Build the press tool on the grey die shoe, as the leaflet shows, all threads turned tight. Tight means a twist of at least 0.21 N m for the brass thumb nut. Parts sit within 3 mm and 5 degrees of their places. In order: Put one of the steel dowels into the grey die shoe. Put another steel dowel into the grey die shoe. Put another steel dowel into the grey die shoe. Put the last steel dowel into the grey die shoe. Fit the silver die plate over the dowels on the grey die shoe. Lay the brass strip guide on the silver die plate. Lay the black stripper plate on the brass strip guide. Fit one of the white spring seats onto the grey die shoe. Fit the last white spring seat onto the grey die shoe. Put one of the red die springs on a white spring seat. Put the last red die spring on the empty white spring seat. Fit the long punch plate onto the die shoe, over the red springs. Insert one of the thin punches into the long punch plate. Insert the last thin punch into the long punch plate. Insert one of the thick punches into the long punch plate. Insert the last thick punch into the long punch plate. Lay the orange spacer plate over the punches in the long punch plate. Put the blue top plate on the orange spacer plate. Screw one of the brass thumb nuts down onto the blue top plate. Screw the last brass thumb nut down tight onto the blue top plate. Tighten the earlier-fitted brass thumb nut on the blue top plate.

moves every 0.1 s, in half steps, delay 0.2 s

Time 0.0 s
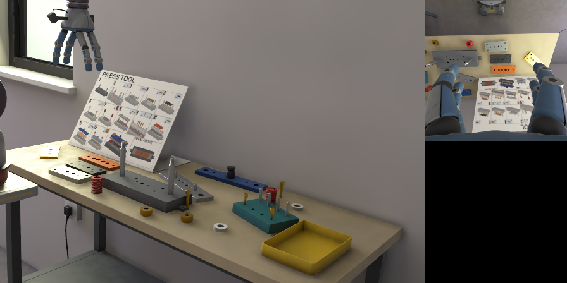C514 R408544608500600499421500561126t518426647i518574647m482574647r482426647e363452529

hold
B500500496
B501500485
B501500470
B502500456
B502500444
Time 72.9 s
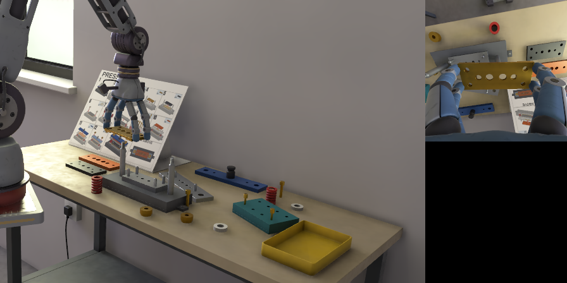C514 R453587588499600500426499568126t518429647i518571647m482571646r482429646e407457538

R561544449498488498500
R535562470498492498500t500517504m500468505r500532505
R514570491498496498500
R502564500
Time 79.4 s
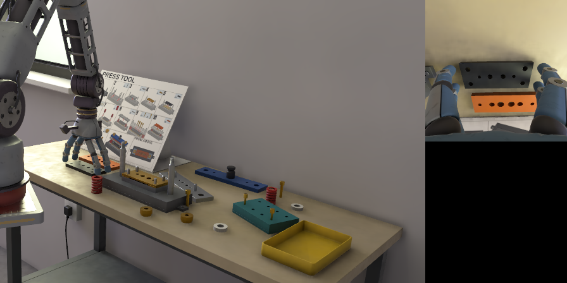C514 R411625623500600499421500562126t518421644i518580643m482580643r482420643e401478580

Rt500498499i500502499m500502499r500498499
Rt500501500i500496501m500497501r500503501
Rt500506503i500491504m500492504r500509504
Rt500507503i500489504m500489504r500511504
R500500500t500514506i500479507m500479507r500521507
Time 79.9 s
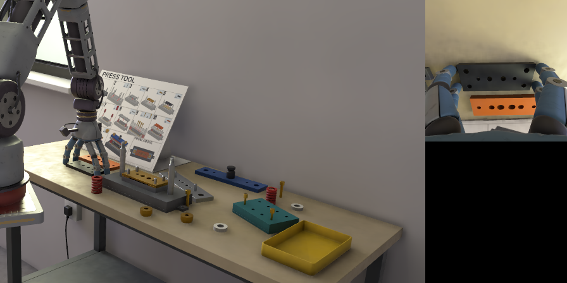C514 R411626623500600499421500562126t518423644i518576645m482576645r482423645e401478580

R500500500t500519506i500471507m500471507r500529507
Rt500518505i500471506m500472506r500529506
R500504500m500473506
hold
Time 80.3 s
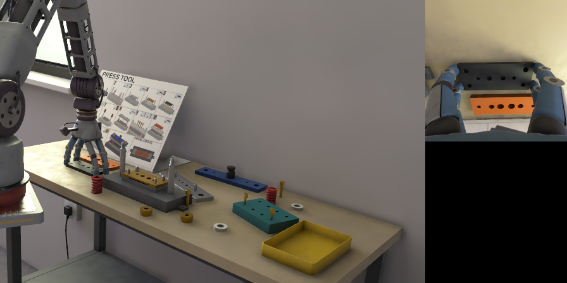C514 R411625623500600499421500562126t518428647i518571647m482571647r482428647e401478580

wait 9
R500502500
R500498500
R500490500
R500480498
R503452496
R507426495
R517402487
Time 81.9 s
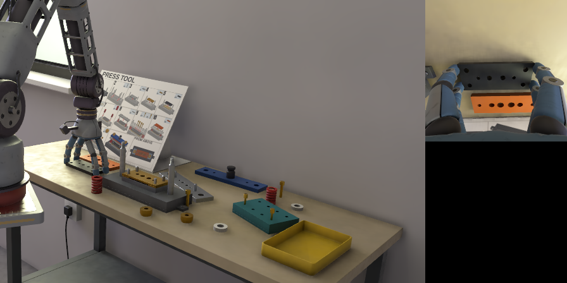C514 R411621623500600499421500562126t518428647i518571647m482571647r482428647e401475577

R527396477
R540398465
R549408459
R559418453
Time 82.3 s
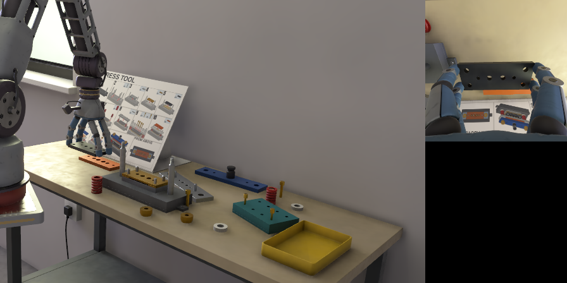C514 R415603619500600499421500561126t518428647i518571647m482571647r482428647e400464560

R564428446
R571440441
R576452436
R581466433
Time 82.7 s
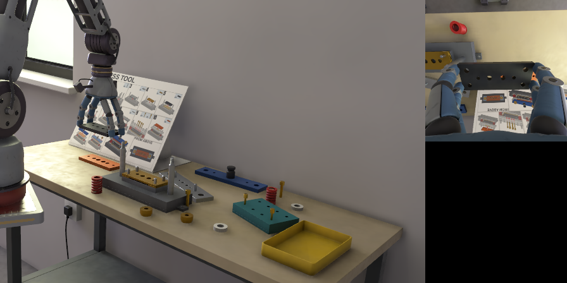C514 R430585607499600500421500561126t518428647i518571647m482571647r482428647e400458544

R583478431
R585496431
R583514433
R578538438
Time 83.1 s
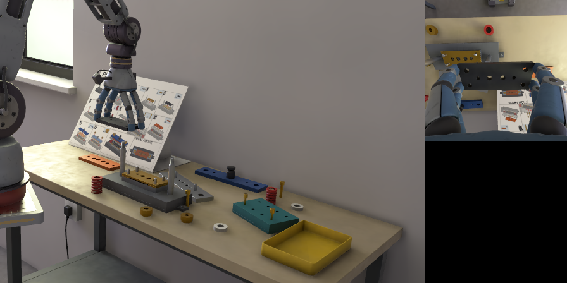C514 R445581595499600500421499561126t518428647i518571647m482571647r482428647e403456535

R568560444
R551582459
R534590472498498498500
R519580487
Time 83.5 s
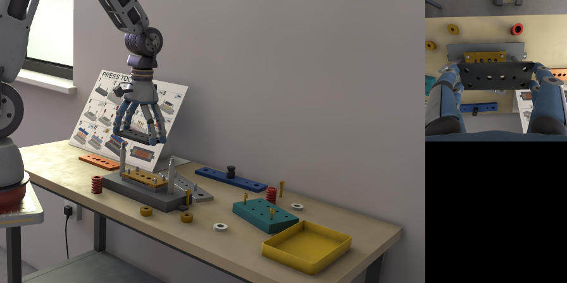C514 R461593581499600500421499562126t518428647i518571647m482571648r482428647e414459538

R507560495
R500532500
Rt500516504r500529506
hold
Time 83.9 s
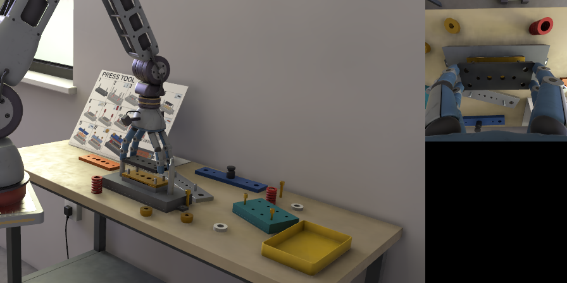C514 R464606579499600499421500561126t518428647i518571647m482571648r482428647e423464544

hold
hold
R500502500
R500506500
R500508500
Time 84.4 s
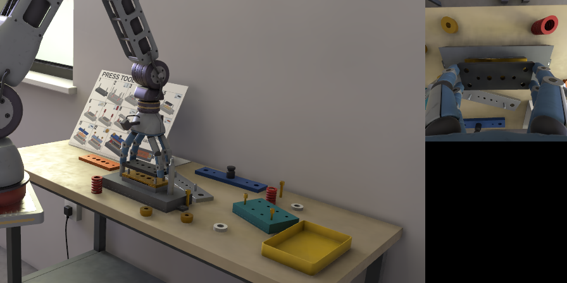C514 R463607579500600499421500561126t518428647i518571647m482571648r482428647e423465545

R500506500
R500508500
R500510500
R500512500
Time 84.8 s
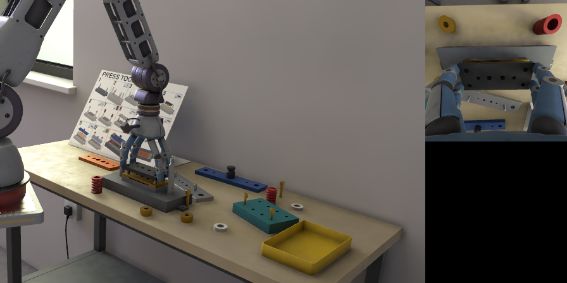C514 R463609579500600499421500561126t518428647i518571647m482571648r482428647e425466546

R500512500
R500508500
hold
hold
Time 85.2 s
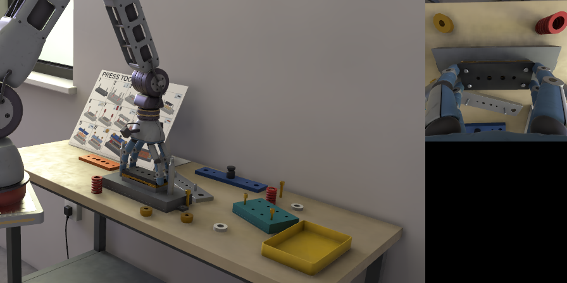C514 R464612579499600499421500561126t518428647i518571647m482571647r482428647e427467548

R500500500t500508502i500486504m500487504r500515504
R500498500t500499500i500500501m500500501r500500501
Ri500501500m500501500r500499500
Rt500499500
Ri500500499m500500499r500500499
R500498500t500499499i500501499m500501499r500499499
R500488500t500497498i500502498m500502498r500497498
R500480500i500502499m500502499
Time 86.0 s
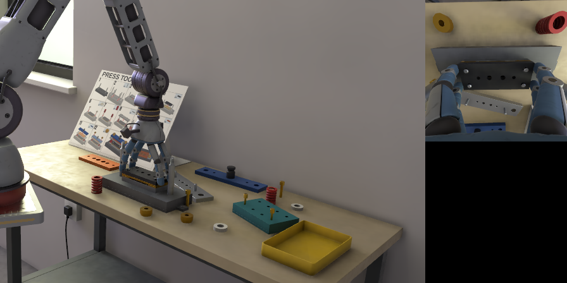C514 R464612579500600499421500561126t518426647i518574646m482573647r482426646e426467547

R500484500t500498499i500502499m500502499r500498499
Ri500502500
Rt500499500i500502500m500502500r500499500
hold
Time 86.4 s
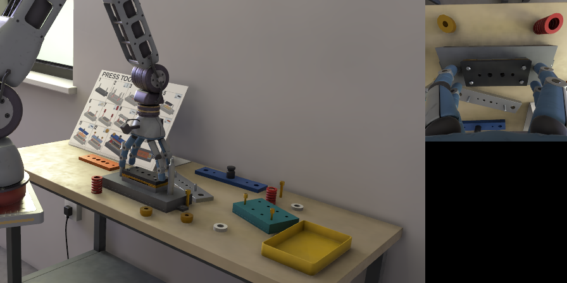C514 R464609579500600499421500561126t518423645i518577645m482577645r482423645e425465546

R500494500t500505502i500498501m500499501r500501501
R500472500t500509502i500494502m500495502r500505502
R500444500502502500500t500512501i500491501m500491501r500508501
R503420495502514500500t500510500i500489501m500489501r500511501
R513410488500528500500t500507500i500489500m500489500r500511500
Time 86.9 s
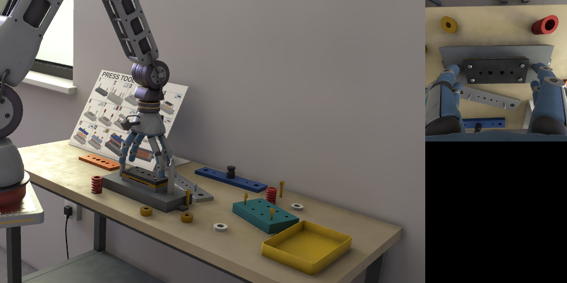C514 R464603579500600500421500561125t518431647i518572647m482573647r482427646e421463543

R533418468500542502500t500507500i500489500m500490500r500511500
R555438450500550502500i500489500m500490500r500511500
R572464435500554500500t500505500i500489500m500490500r500511500
R579486430498554500500t500505500i500489500m500489500r500511500
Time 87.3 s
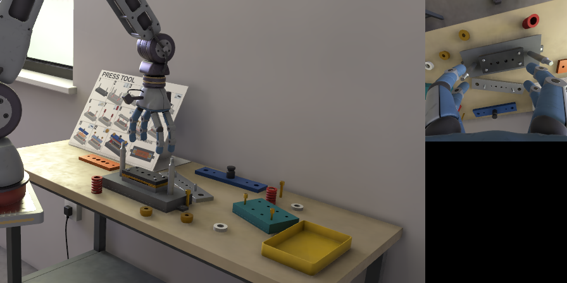C514 R470586573499600500441499581101t518441647i518558647m482559647r482441647e414458532

R582508427498554500500t500506500i500489500m500489500r500511500
R580520428498554500500t500507500i500489500m500489500r500511500
R580530428498554498500t500508500i500488500m500489500r500512500
R577538430498554498500t500508500i500488500m500489500r500512500
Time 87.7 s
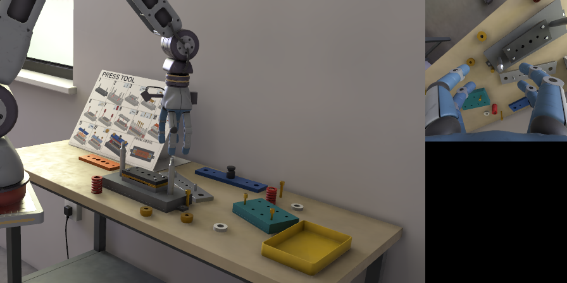C514 R489587556499600500482500598079t518449647i518544647m482545647r482456647e422460529

R575544433498554498500t500509500i500488500m500489500r500512500
R574550435500554500500t500509500i500488500m500488500r500512500
R570558439500554500500t500508500i500495500m500490500r500505500
R565568442498554498500t500509500i500495500m500494500r500505500
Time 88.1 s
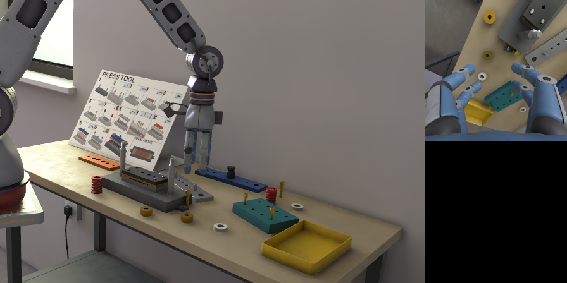C514 R503595544499600500516500599057t518458647i518532647m482534647r482468647e437466526

R555576452498554498500t500510500m500496500r500503500
R545580460498550498500i500499500r500501500
R527570477498536500500t500508498i500487497m500487497r500513497
R512554490500522500500t500502500i500499500m500500499r500501500
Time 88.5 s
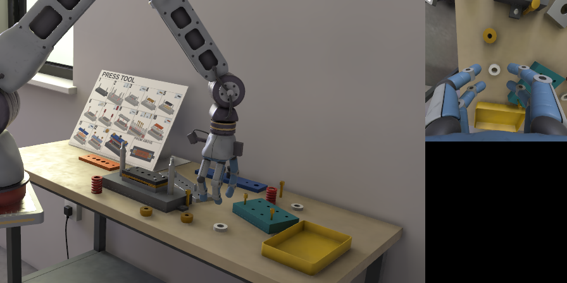C514 R515613532499600499556501583041t518470647i518527647m482527647r482472647e452477523

R504528499500510498500t500502500i500498500m500499500r500502500
R500510498500504498500i500505501m500506501r500495501
hold
Rt500501500
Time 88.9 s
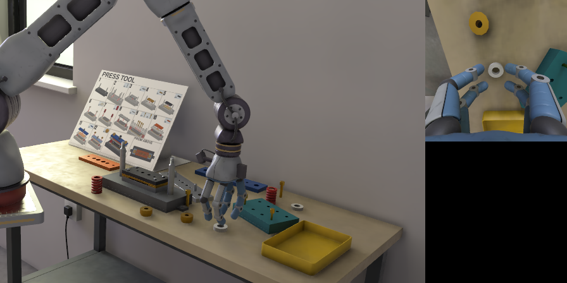C514 R516618531499600500562501579035t518473647i518524647m482525647r482475646e457481523

hold
Ri500501500
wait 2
R500510502t500504500i500496500m500496500r500503500
R500520502t500503499i500495499m500495499r500504499
R500528502t500511496i500484495m500484495r500516495
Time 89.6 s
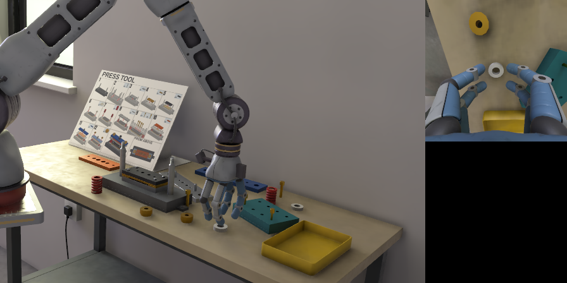C514 R516618531500600500561501579037t518474647i518526647m482526647r482474646e458481523

R498528500t500501500i500499500m500498500r500501500
R500522500t500504499i500495499m500495499r500505499
R500512500t500496503i500506503m500506503r500494503
Rt500498501
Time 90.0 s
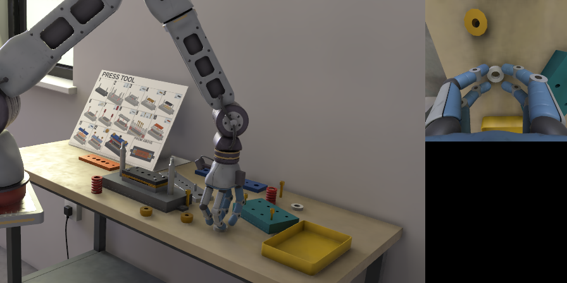C514 R516624532500600500561501579022t518480645i518518645m482518645r482481645e461484523

Rt500497501
Ri500503500m500503500
R500502500i500503500
Rt500501500i500499500m500498500r500502500
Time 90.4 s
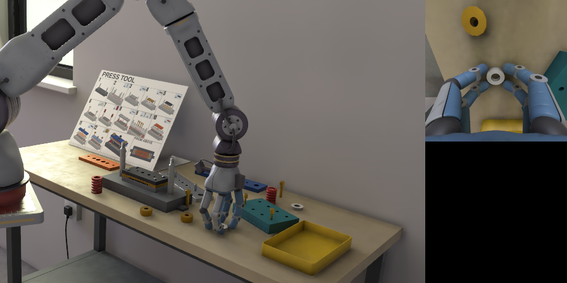C514 R516625532500600500561501579028t518477646i518522646m482522646r482478646e461484523

R500504500t500505500i500496500m500496500r500505500
hold
Rt500505500i500496500m500495500r500505500
Rt500504500i500496500m500496500r500505500
Rt500504500i500496500m500496500r500505500
Rt500504500i500496500m500496500r500505500
